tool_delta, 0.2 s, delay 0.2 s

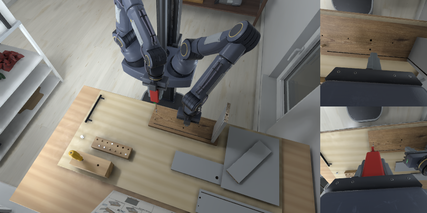R -34 753 507, -5 99 -12, 95 1 -30, 42. L 128 901 423, 1 100 0, 95 -1 -30, 0. Base. Camera 988, -1 86 51, 100 2 0

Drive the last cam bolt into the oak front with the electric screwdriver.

R502500514500500500490 L500500500500500500501 B500500500
